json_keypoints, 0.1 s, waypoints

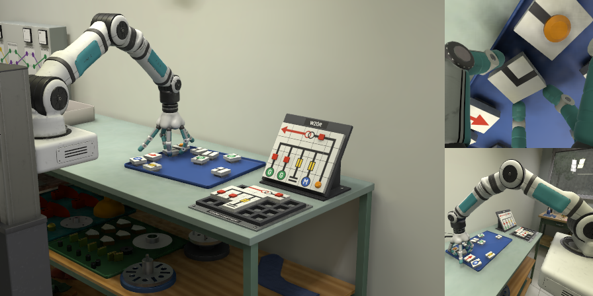R 689 190 889, 0 0 -100, -22 -98 0, 61, tips 0 -39 146, 111 -36 131, 23 31 147, -23 31 147, -111 -36 131. Base. Camera -882 -1652 1574, 68 68 -27, 70 -71 -1
{"arm": {"points": [689.4, 189.5, 1008.5, 698.0, 229.5, 888.7, 680.4, 150.4, 888.4], "thumb": [0.0, -38.5, 146.4], "index": [111.4, -36.3, 130.5], "middle": [22.8, 31.3, 146.8], "ring": [-22.5, 31.1, 146.7], "little": [-110.7, -35.7, 131.2]}, "base": [0.0, 0.0, 0.000]}

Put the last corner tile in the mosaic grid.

{"arm": {"points": [688.4, 190.0, 1008.7, 696.9, 225.3, 888.7, 681.2, 154.3, 888.7], "thumb": [0.0, -32.5, 146.4], "index": [116.4, -38.2, 124.5], "middle": [18.8, 26.3, 146.8], "ring": [-19.5, 26.1, 146.7], "little": [-116.7, -37.7, 125.2]}, "base": [-0.2, 0.0, 0.000]}
